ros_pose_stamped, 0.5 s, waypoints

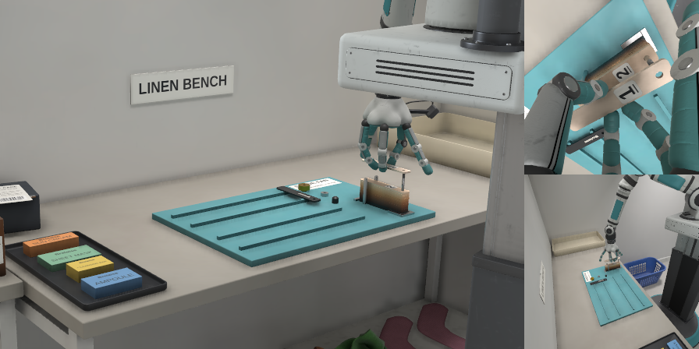R 402 -369 114, 0 0 -100, 22 98 0, 22, tips 0 -20 146, 98 -32 142, 11 16 146, -11 15 146, -89 -29 145. Camera -512 1264 596, 59 -77 -27, -79 -61 3
pose: {position: {x: 0.4018, y: -0.3695, z: 0.1143}, orientation: {x: -0.111, y: -0.994, z: 0.000, w: 0.002}}
gripper: {position: 0.0224}
thumb: {thumb_x: 0.0000, thumb_y: -0.0198, thumb_z: 0.1463}
index: {index_x: 0.0976, index_y: -0.0316, index_z: 0.1416}
middle: {middle_x: 0.0113, middle_y: 0.0155, middle_z: 0.1459}
ring: {ring_x: -0.0110, ring_y: 0.0150, ring_z: 0.1461}
little: {little_x: -0.0890, little_y: -0.0291, little_z: 0.1449}

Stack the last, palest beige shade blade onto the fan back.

pose: {position: {x: 0.4018, y: -0.3700, z: 0.1067}, orientation: {x: -0.104, y: -0.995, z: -0.001, w: -0.002}}
gripper: {position: 0.0073}
thumb: {thumb_x: 0.0000, thumb_y: -0.0096, thumb_z: 0.1409}
index: {index_x: 0.1002, index_y: -0.0323, index_z: 0.1393}
middle: {middle_x: 0.0099, middle_y: 0.0077, middle_z: 0.1427}
ring: {ring_x: -0.0100, ring_y: 0.0060, ring_z: 0.1421}
little: {little_x: -0.0897, little_y: -0.0292, little_z: 0.1450}
